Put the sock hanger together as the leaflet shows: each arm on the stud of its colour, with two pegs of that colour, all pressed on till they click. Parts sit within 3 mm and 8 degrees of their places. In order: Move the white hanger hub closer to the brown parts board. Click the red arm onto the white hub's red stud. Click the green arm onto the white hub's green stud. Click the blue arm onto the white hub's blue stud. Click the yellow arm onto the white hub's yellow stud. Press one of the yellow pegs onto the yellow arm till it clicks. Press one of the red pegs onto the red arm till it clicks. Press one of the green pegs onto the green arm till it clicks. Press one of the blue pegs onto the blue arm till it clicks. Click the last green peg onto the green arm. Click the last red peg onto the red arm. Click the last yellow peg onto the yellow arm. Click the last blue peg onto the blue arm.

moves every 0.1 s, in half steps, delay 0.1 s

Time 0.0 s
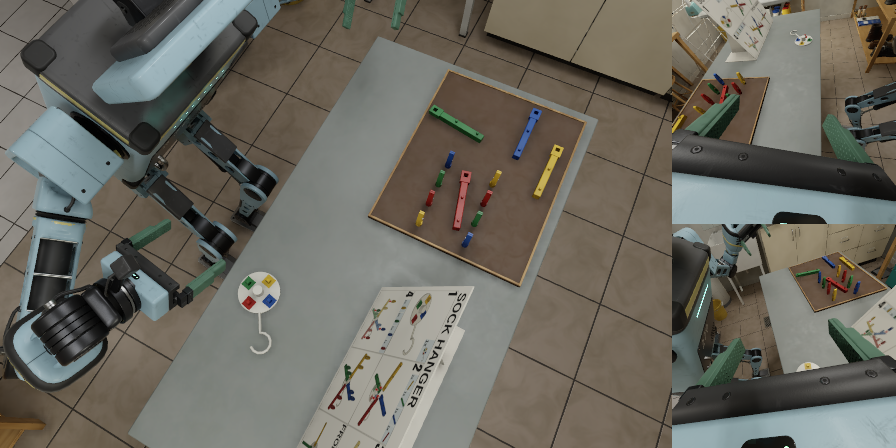C567 R434689322554545571580497440110e356724285 L508708449479547414417538541110e482741527

hold
L513488491
L534468478
L549454469
L555448463
L553452464e537416500
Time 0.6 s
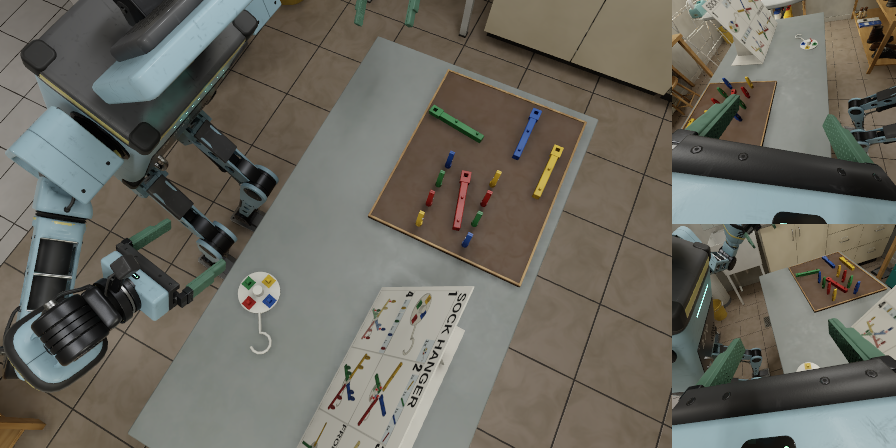C567 R434689322554545571580497440110e356724285 L516701444478548415417537542110e488731529

L546458471e533438488
L534468478
L516484488
hold
hold
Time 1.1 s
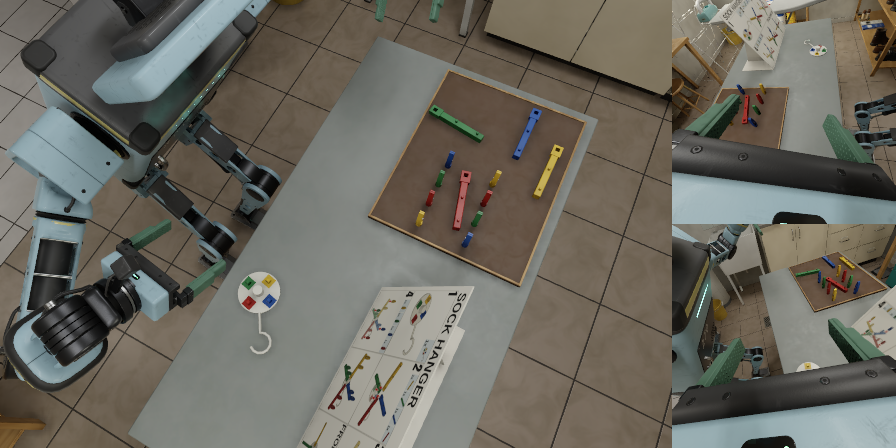C567 R434689322554545571580497440110e356724285 L525693438479548415417537541110e496717527

hold
B500501494
B501503482
B501506467
B501509455
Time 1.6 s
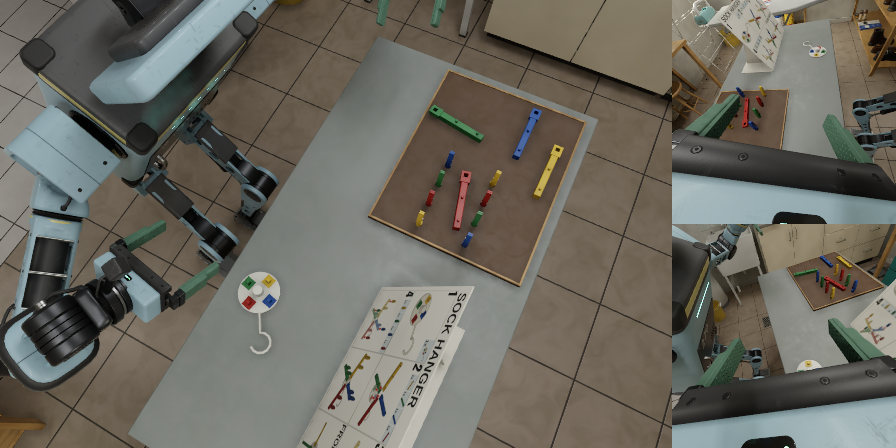C567 R431689321557545569578497437110e353724287 L525693433476547415419538544110e498717524

B502511444
B502512436
B503513430
B503513428
B503513428
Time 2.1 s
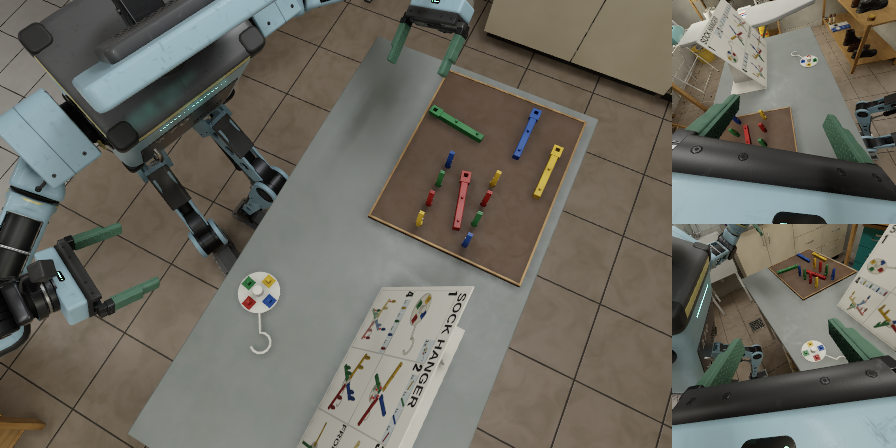C567 R409689317572545553561497421110e327724301 L527693405457547423431538562110e521717502

B502513430
B502512436
B502510444
B502508455
B501506467
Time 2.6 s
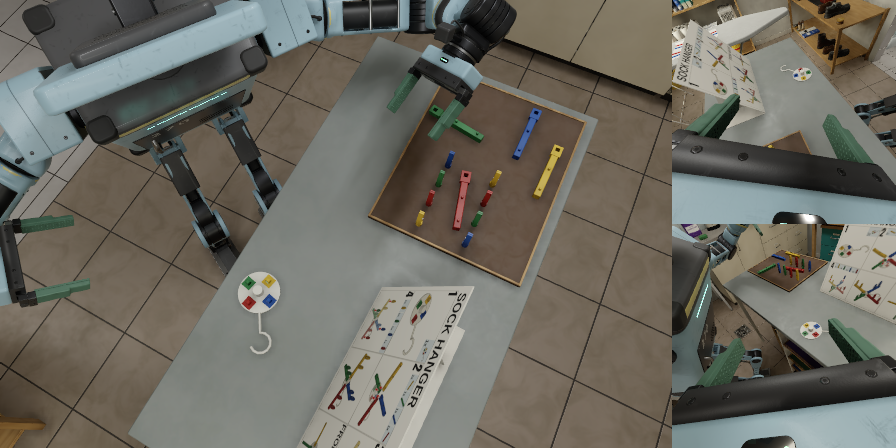C567 R387689320582545535540497408110e302724325 L522693376439547436448538577110e540717470

B500504480
hold
hold
hold
hold
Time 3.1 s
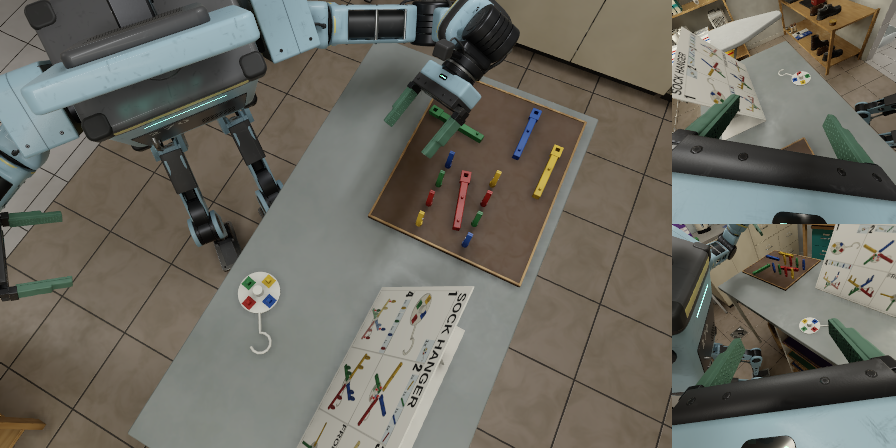C567 R382689321584545530535497406110e296724332 L521693370436547439452538579110e544717461

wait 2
E512499
E539496
E573492
E601489
E613488
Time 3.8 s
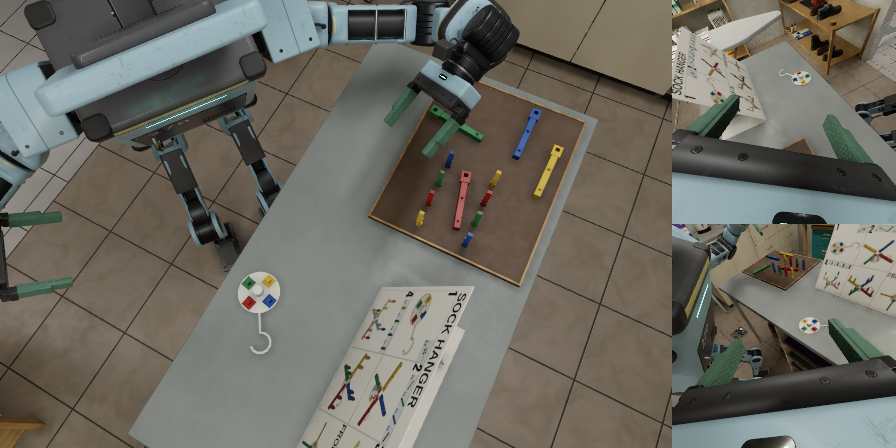C567 R382689321584545531535497407110e296724332 L521693370436547439452538579110e544717461

E606489
E581491
hold
hold
hold
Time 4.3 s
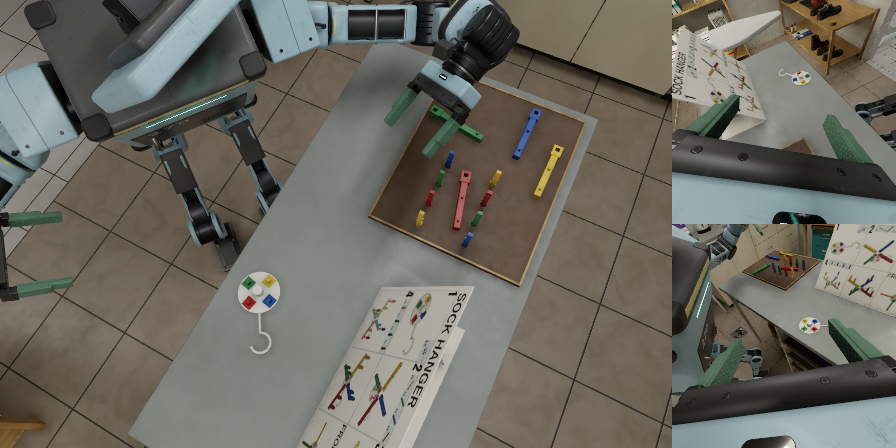C567 R382689321584545531535497407110e296724332 L521693370436547439452538579110e544717461

hold
hold
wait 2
R527532498500502500460
R554562496499504503460
R569576495499506503460
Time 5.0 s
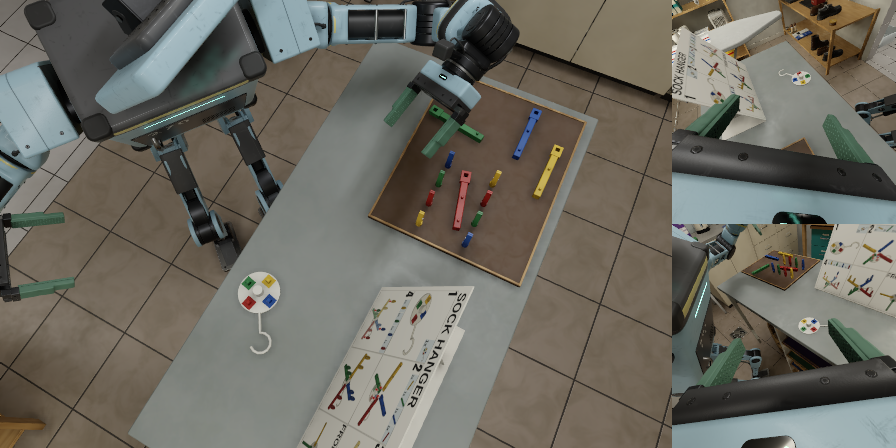C567 R384691321584545530535497406103e297725332 L520693370436547439452538579110e544717461

R573578494500508504460
R575578493500508504461
R574578492499510505500
R574580492500514507500
R570582494498514508500
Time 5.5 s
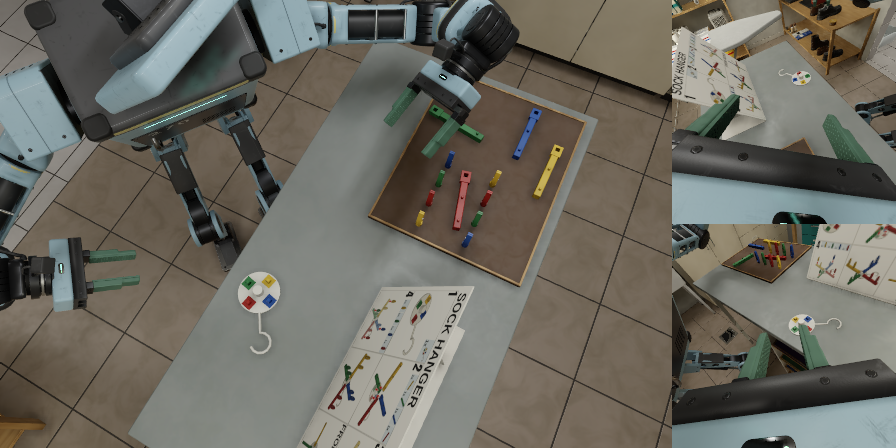C567 R404713319584549524529498404035e304735331 L521693370436547439452538579110e544717461

R568584497498514508500
R567586500501516509500
R565586504501516509500
R563586505500514507500
R562582508500512507500
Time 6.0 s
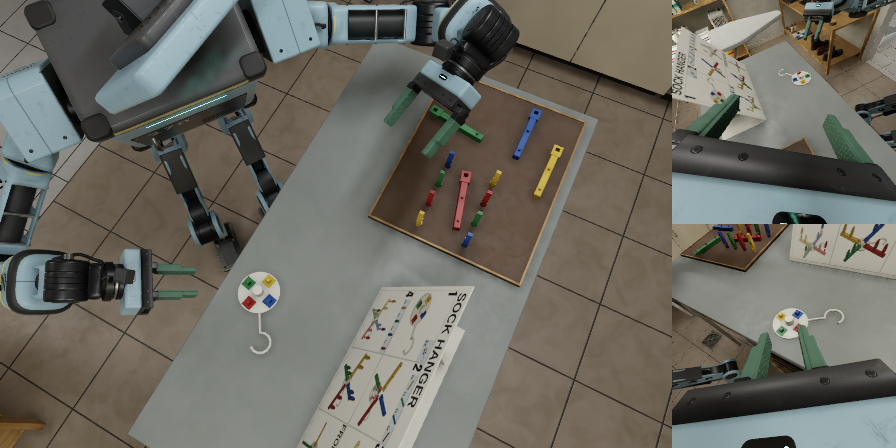C567 R423736319582556513516500401035e314744331 L521693370436547439452538579110e544717461

R562574508500510504500
R553556504499506503500
R540538502
R522518501500502500500
hold
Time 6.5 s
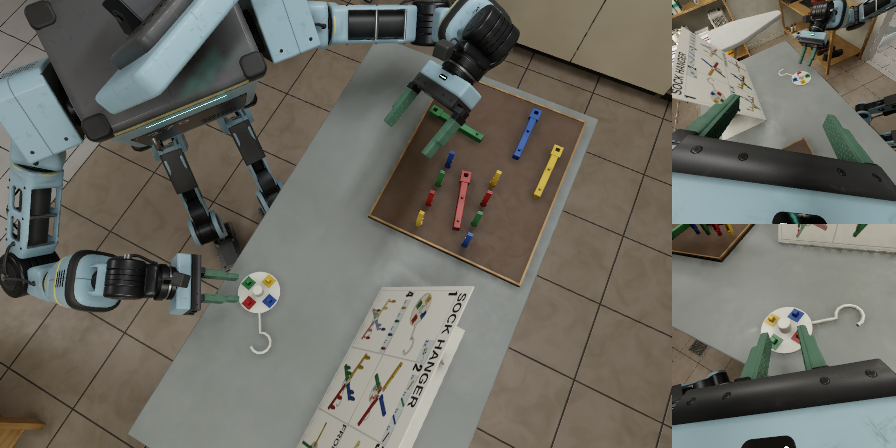C567 R438753321581559507509500400035e325754332 L521693370436547439452538579110e544717461

hold
hold
R515512503
R531524505
R534526503
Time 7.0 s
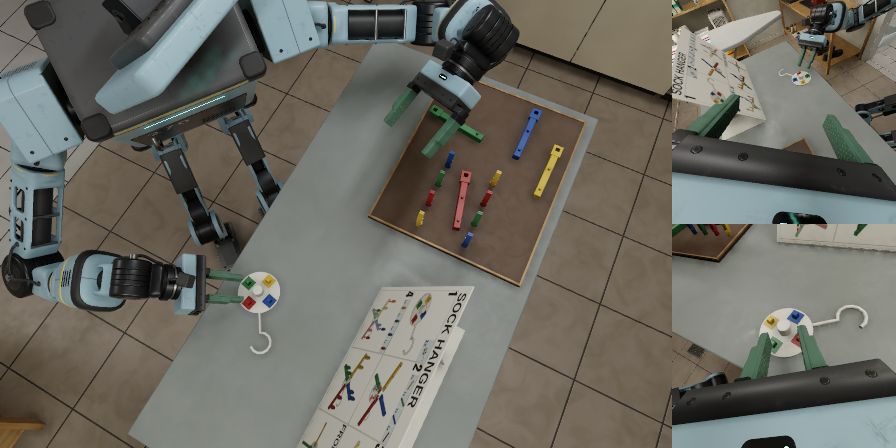C567 R440755322581558507509500400035e327755333 L520693370436547439452538579110e544717461

R530522503
R524516502
R517512502
R509508499
hold
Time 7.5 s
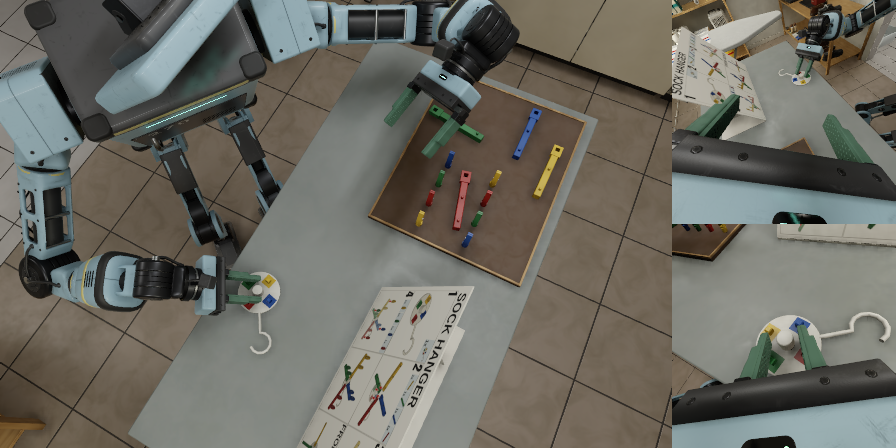C567 R447760323581558507509500400035e333758334 L521693370436547439452538579110e544717461

hold
hold
R498500501500500500465
hold
hold
hold
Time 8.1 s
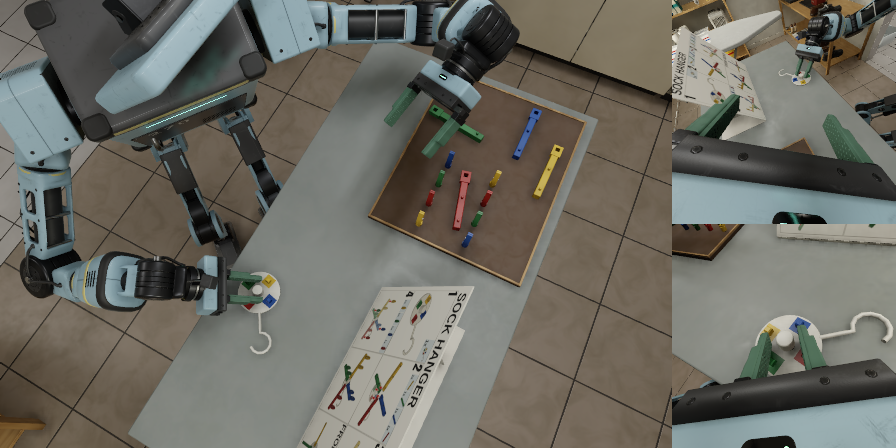C567 R448761323581558507509500400035e333758334 L521693370436547439452538579110e544717461

hold
hold
hold
hold
R503488501
R504466502
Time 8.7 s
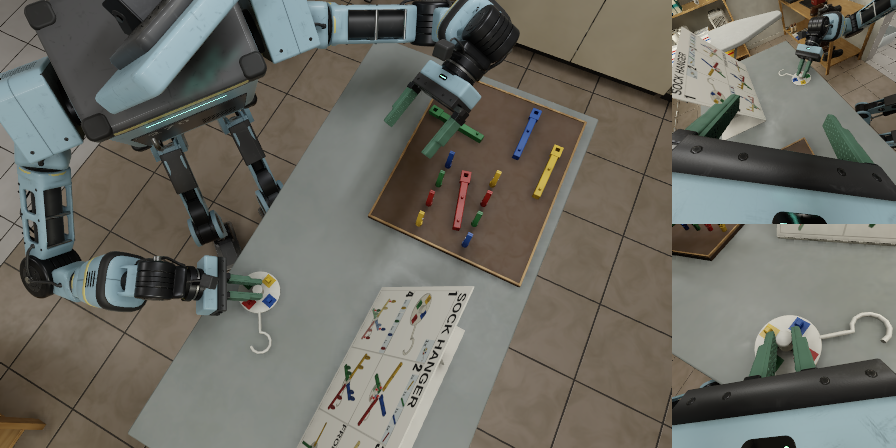C567 R448761323581559507509500400020e334758333 L521693370436547439452538579110e544717461

R520448511500498500500
R548440523500494500500
R575448537500490500500
R590468547500486500500
R592486558500486500500
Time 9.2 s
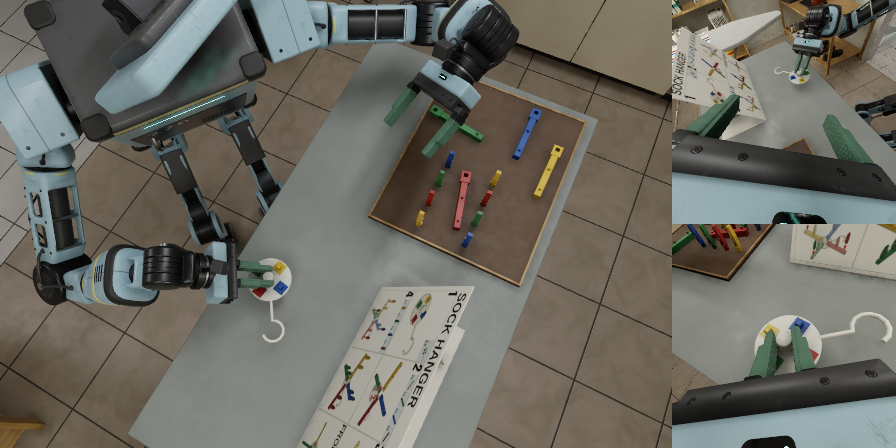C567 R460748329580559512514500401020e352753328 L521693370436547439452538579110e544717461

R589498566500486500500
R584512569500486500500
R577526573499486498500
R561540564499488498500
R537552543500492500500
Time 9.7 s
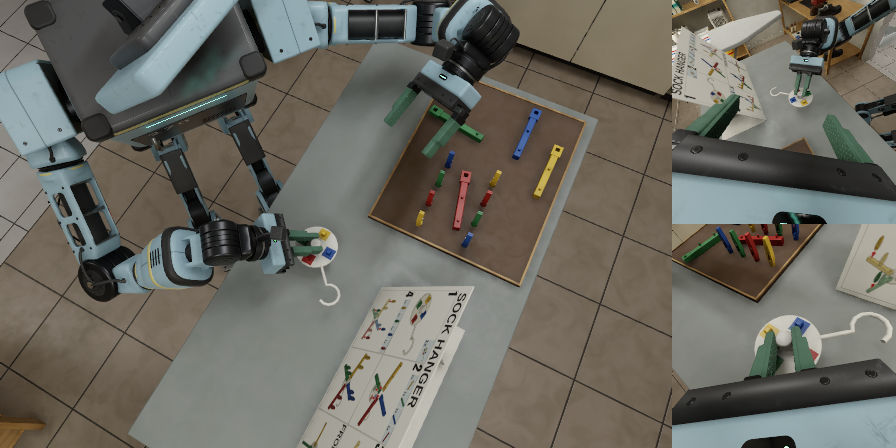C567 R481750346578559521527500404020e370753331 L521693370436547439452538579110e544717461

R518552522
R507540508500498500500
R501524502
R500510500
hold
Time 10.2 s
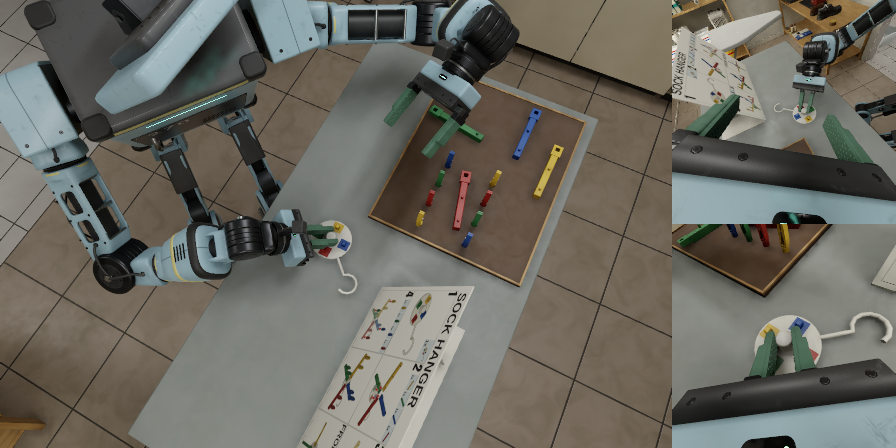C567 R487761352577559525531500405020e373757336 L521693370436547439452538579110e544717461

R498502501500500500500
hold
R499502498500500500517
hold
hold
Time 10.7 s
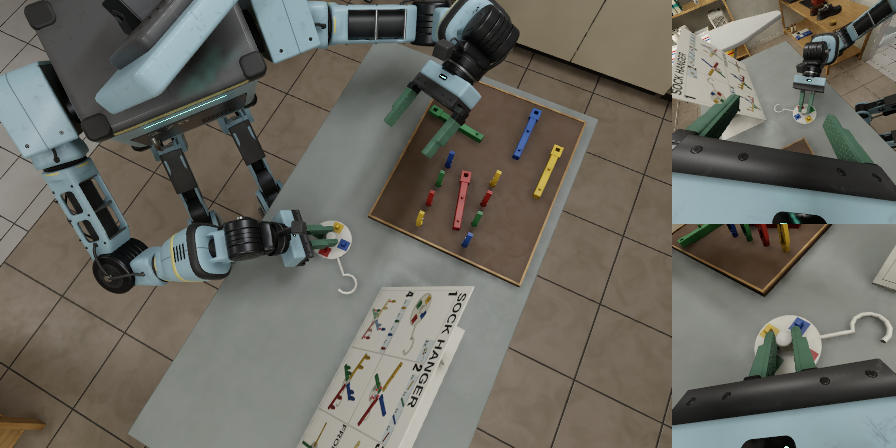C567 R486761352577558525531500405027e373758336 L521693370436547439452538579110e544717461

hold
R486490496
R464474486
R442462472
R425454458
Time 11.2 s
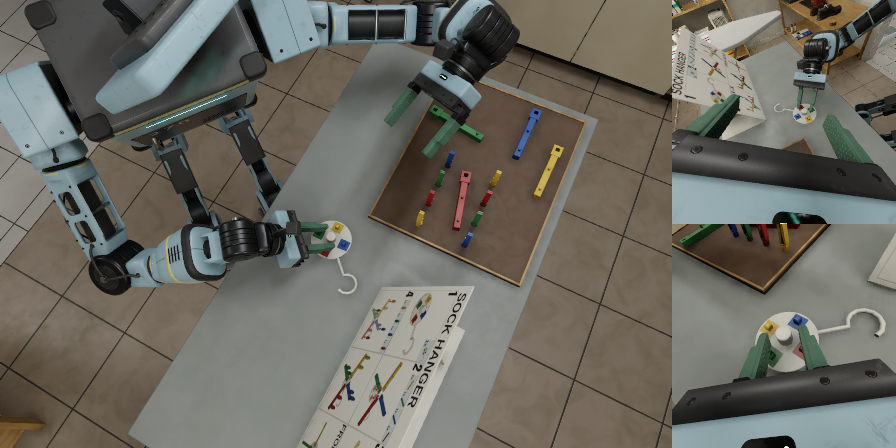C567 R483759351577558525531500405037e370757335 L521693370436547439452538579110e544717461

R418454451e435486473
R418458446e433484477
R417460445
R414460444
R412464445
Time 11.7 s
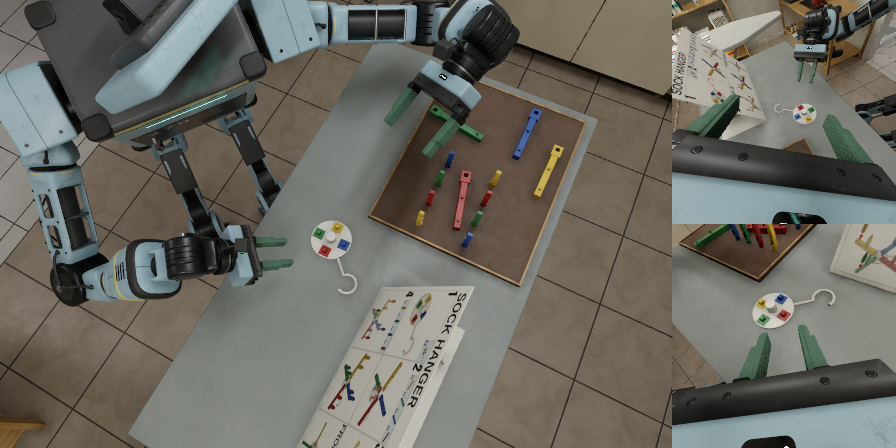C567 R461747337577558525530500405037e352753327 L521693370436547439452538579110e544717461

R411466448
R409468451
R407470455
R405470456
R404472459
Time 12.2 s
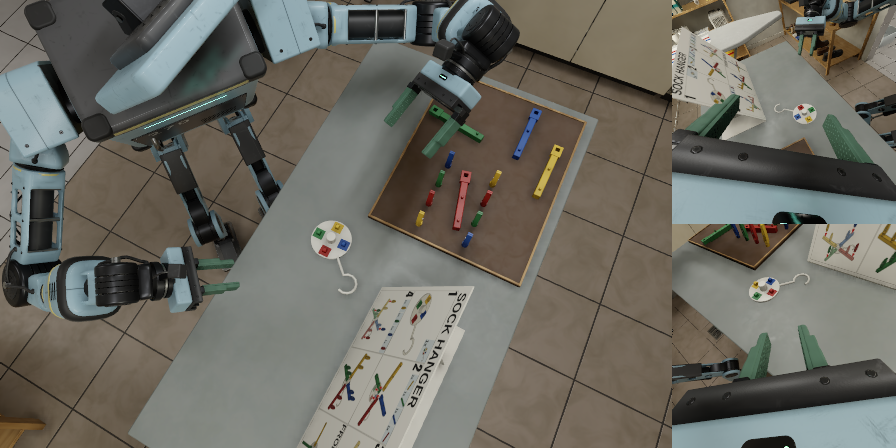C567 R436737323577558525530500405037e330746325 L521693370436547439452538579110e544717461

R402474463
R401474465
R401476465
R401476465
R399478466
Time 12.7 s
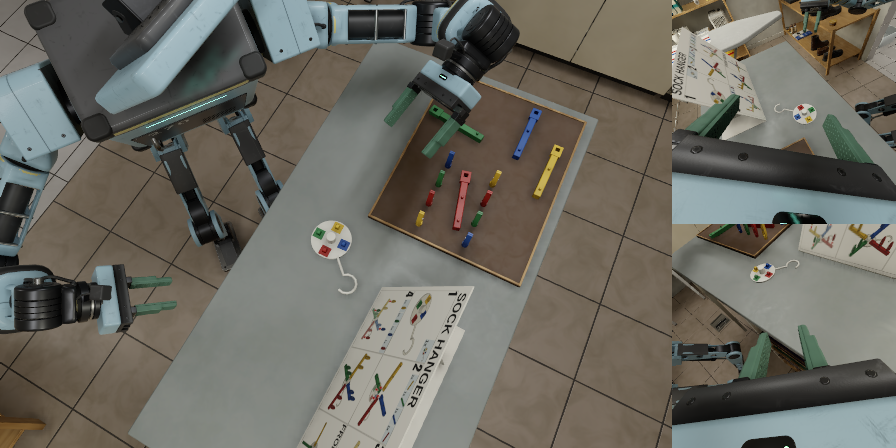C567 R409730312577558525531500405037e309738330 L521693370436547439452538579110e544717461

R398482465
R401484465
R408488466e461482528
R433494472e476488519
R469500486
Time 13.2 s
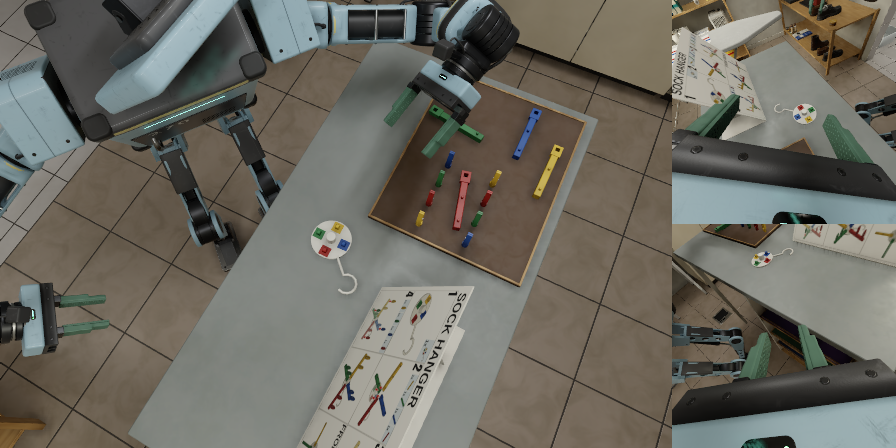C567 R382725303577558525531500405037e293730338 L521693370436547439452538579110e544717461

hold
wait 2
R500500500
hold
L500500500499500498500
L502502496498500497500
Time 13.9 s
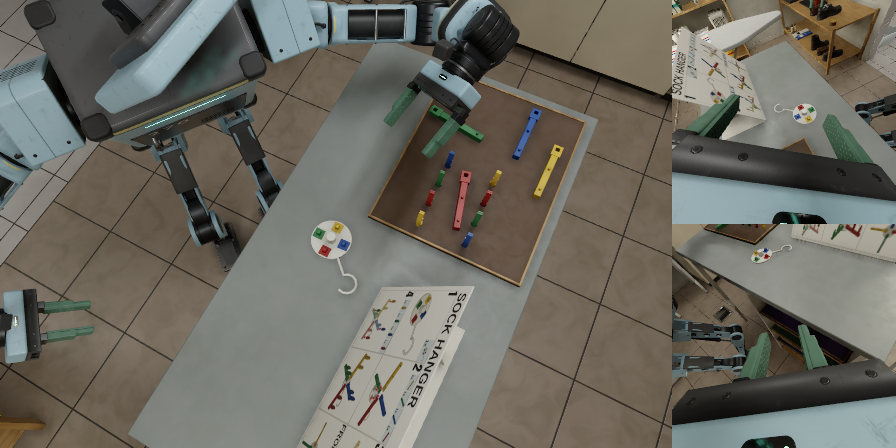C567 R378724301577559525531500405037e292729339 L521693370436547439452538579110e544717461

L503506494496500493500
L506508490493500488500
L508510486492500482500
L509512483490502478500e502494499
L512514481488502475500e502492499
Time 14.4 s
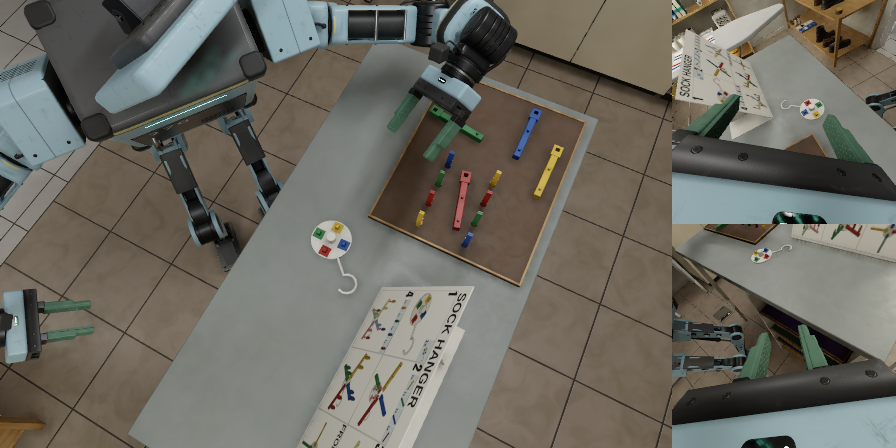C567 R378724301577559525531500405037e292729339 L522694368441550437456546577110e544717460

L516516479486502469500e502494499
L516516477484502465500e501496497
L520518474484504461500e501496497
L523518472483506455500e501496495
L527516470482508450500e502492496
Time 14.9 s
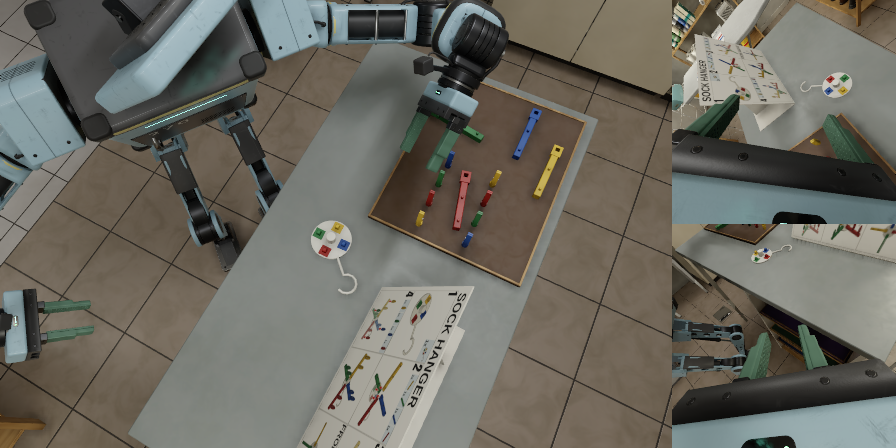C567 R378724301577559525531500405037e292729339 L526699362456557431476567571110e544716459

L529514471482508446500e502492499
L532510472481510439500e501492495
L532506472480512435500e501490495
L533502469483514431500e502490496
L536496470484516426500e502490496
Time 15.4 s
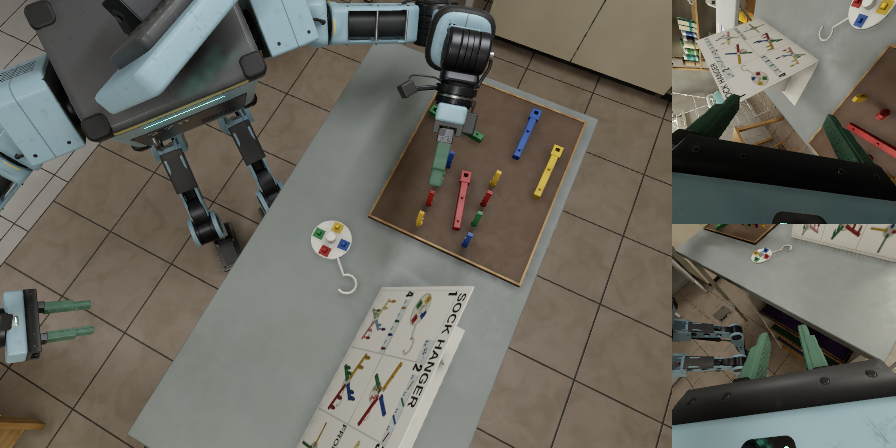C567 R378725301577559525531500405037e292730338 L534703354482562424524578558110e544714458

L538488471484516421500e502490499
L537478472484516417500e501488497
L537468472485516411500e502488499
L533456474485516407500e501486502
L530442476486516404500e501484506
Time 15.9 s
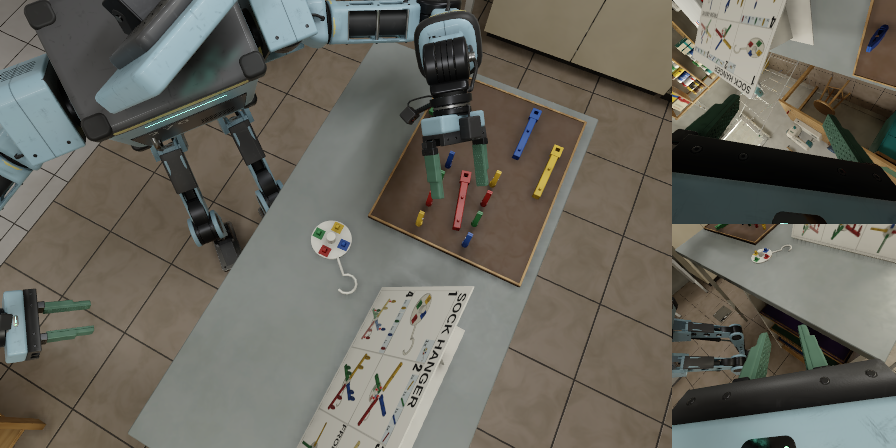C567 R378724301577559525531500405037e292729338 L544698346515551415582541539110e545711457

L523430480485514402500e501482509
L511422484482514402500e500484512
L498414489481514400500e499486514
L485410495481512400500e499484519
L469410499480514398500e498478524
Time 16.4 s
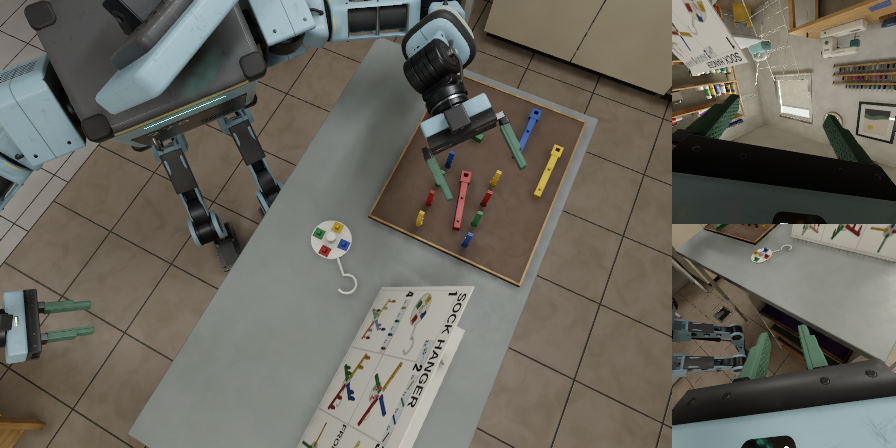C567 R378725301577559525531500405037e292730338 L548679341533512406588460526110e545707459

L453418507480516398500e496480525
L441432514481516400500e496484528
L429450518483516403500e496486528
L423470522487516406500e494486529
L419494524491518406500
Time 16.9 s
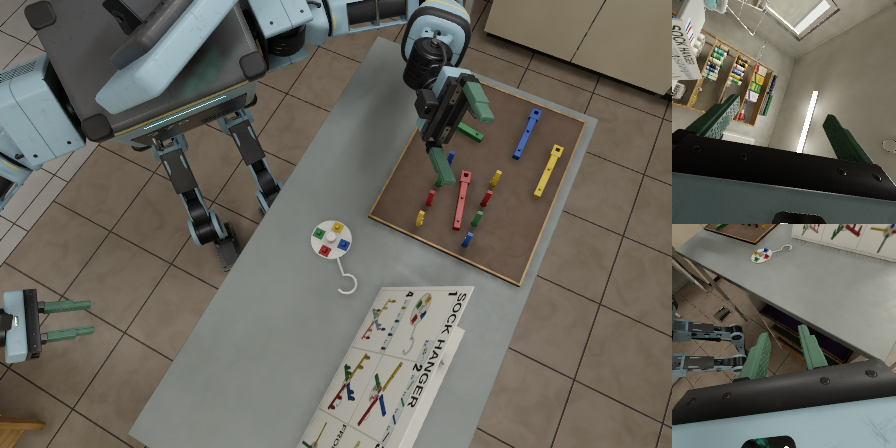C567 R378724301577559525531500405037e292730338 L534659343509472404522407529110e544701466

L422514525495518408500
L427536526497518411500
L434552529498518413500
L441568530502518416500
L454580532505518418500
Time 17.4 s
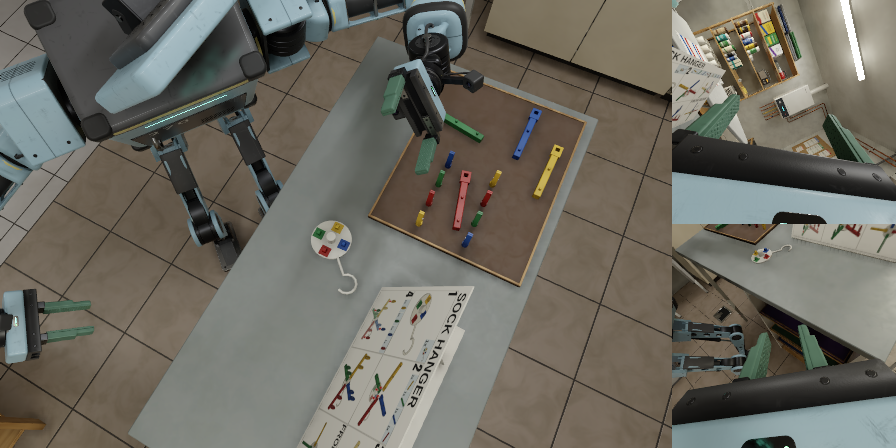C567 R378724301577559525531500405037e292729339 L512667351464481409443427538110e541699476

L466590534508518423500
L479594535510518427500e493500523
Re502504499 L489596537512518430500e492506521
L500596539514518436500e493504520
L508592542514518441500e492502518
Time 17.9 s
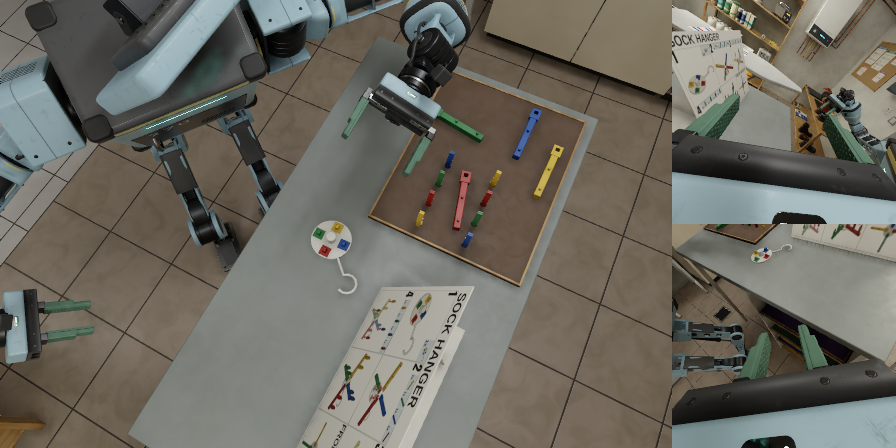C567 R378725301577559525531501405037e292730338 L505690360448517416416471546110e539698481

L517590541516516444500e494504517
L523582542517514450500e493506516
L527574542518514455500e493504516
L527568542518512459500e494504513
L528560539517512465500e494502513
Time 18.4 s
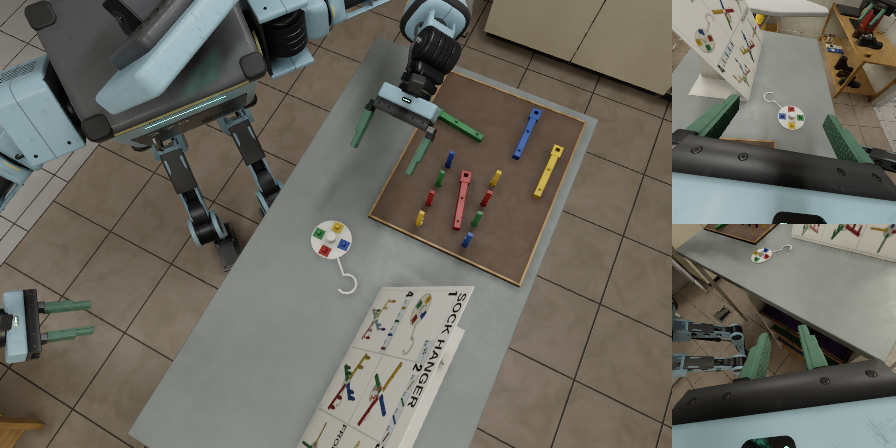C567 R378725301577559525531500405037e292730338 L510714373453554430419506558110e536699487

L528552537516510468500e495504512
L526544533514508473500e495504507
L523536531513508479500e497504506
L520530526512506481500e497502506
L517522520510504485500e498502504
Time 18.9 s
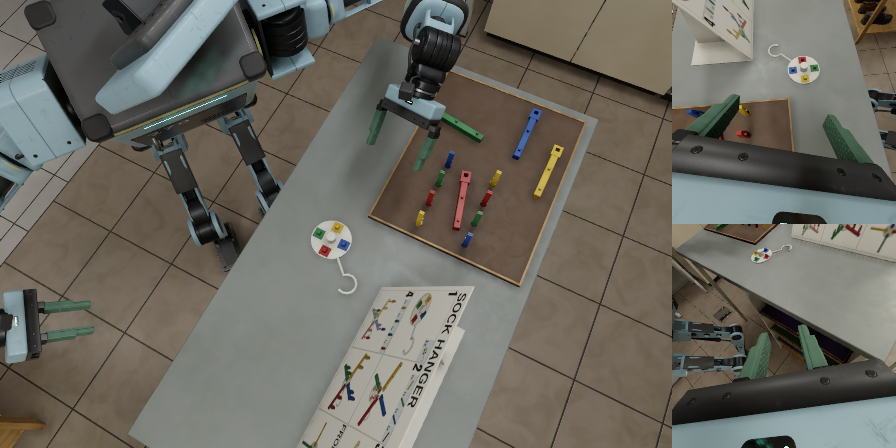C567 R378724301577559525531500405037e292730338 L517727383465574443429519568110e534701490

L512516516507504489500
L508510509
hold
L503502501502500499500
L500500500
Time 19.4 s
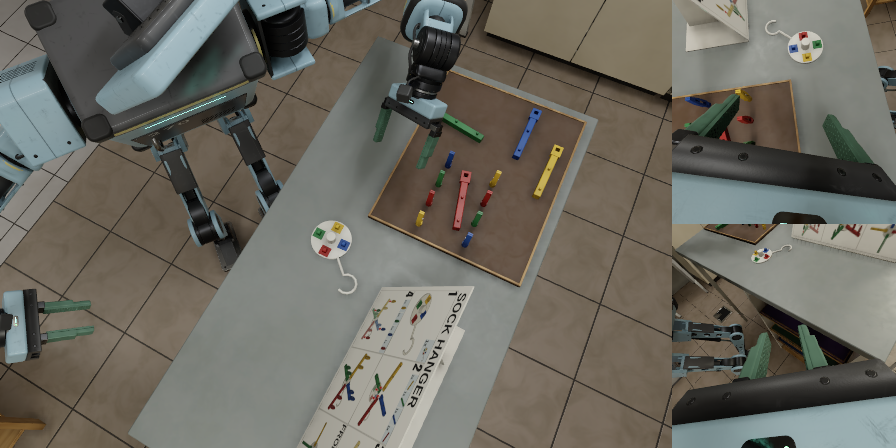C567 R378724301577559525531500405037e292730338 L520731387470580448433521571110e534701491

hold
hold
L541490495503496498460
L580482490509492495460
L592484488515484494460
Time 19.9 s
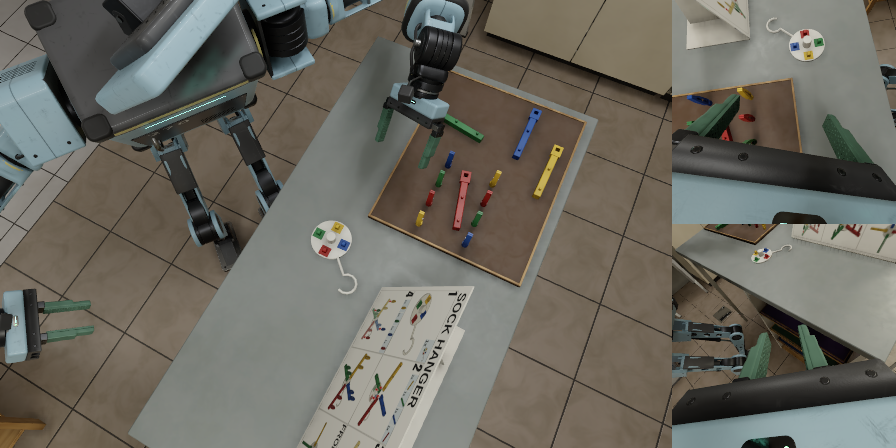C567 R378724301577559525531500405037e292730338 L524730386471581449432521570103e534701490

L588490488521478492460
L574494492524476490461
L560498495527474491500
L549500497525474492500
L541500499525474492500
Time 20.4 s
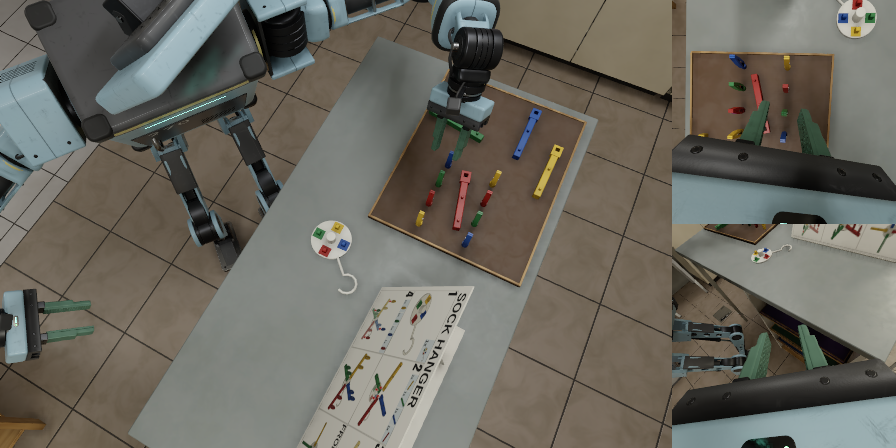C567 R378724301577559525531500405037e292730338 L546728384486591462421513560035e540699478

L535504500526474494500
L532506502526474497500
L528512504526474497500e512492461
Re498496501 L525518506526474497500e508490465
L522534506524474498500
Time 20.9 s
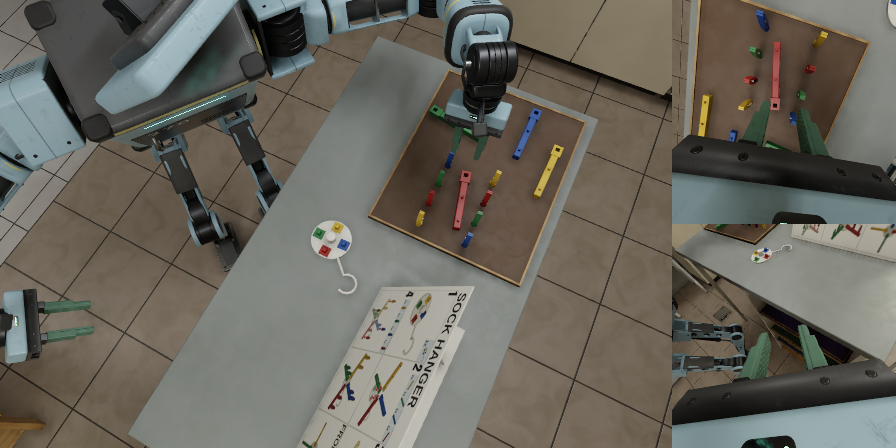C567 R378724301577559525531500405037e292730339 L556729385497599484409504540035e544698466

L520546507522476499500
L514552504513486499500
L505548501506494499500
L501528502
L500508500500500500500
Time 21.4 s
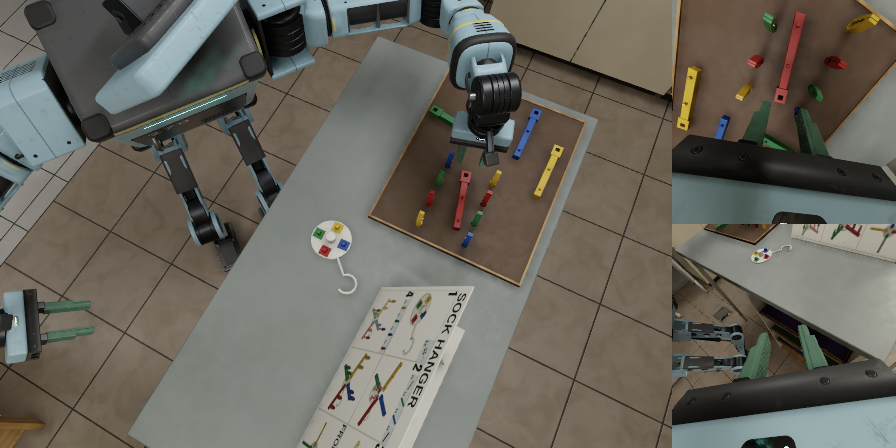C567 R378724301577559525531500405037e292729338 L560740386500600500403500525035e545699461

hold
hold
L506530510500502500500
L511562519500504500500
L509578516
